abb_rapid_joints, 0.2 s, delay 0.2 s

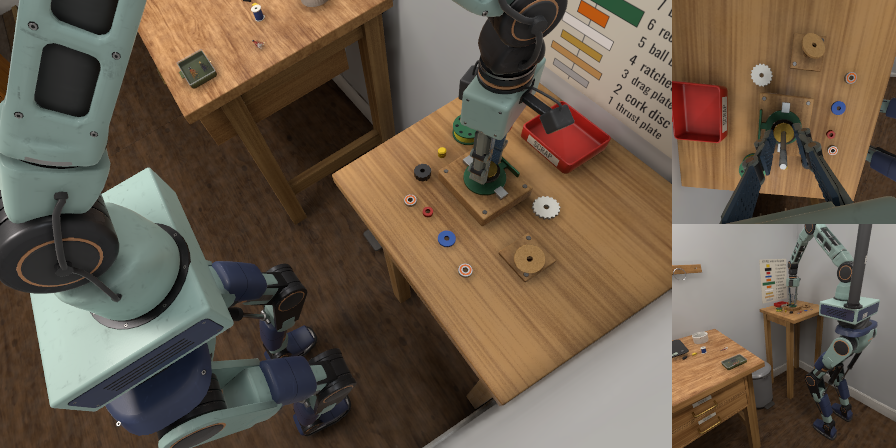R joints -1 42 -14 95 13 45 50, 552 -80 897, 0 0 -100, -93 -37 0, 33. Torso joints 380. Base. Camera 246 -355 1479, 8 48 -87, 85 -49 -19
MoveAbsJ [-1.5,41.6,-14.1,95.3,13.3,44.9,49.5], vmax, fine, tool0;
g_MoveTo 32.6;
Set_torso [379.8];
Set_base [0.0,0.0,0.0];

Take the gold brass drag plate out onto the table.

MoveAbsJ [-1.6,40.8,-14.3,95.6,13.1,45.3,49.6], vmax, fine, tool0;
g_MoveTo 24.8;
Set_base [-0.2,-0.1,0.0];
